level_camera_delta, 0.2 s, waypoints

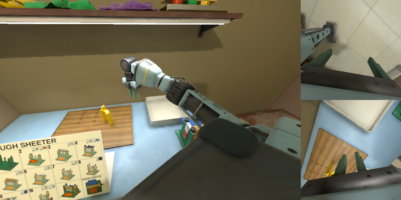R -112 370 548, 1 100 0, 81 0 -59, 26. L -258 1030 -283, 1 100 0, -83 1 -55, 110. Base. Camera 1447, 0 59 81, 100 0 0

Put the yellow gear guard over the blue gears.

R501500499500500500500 L500500500 B557586541
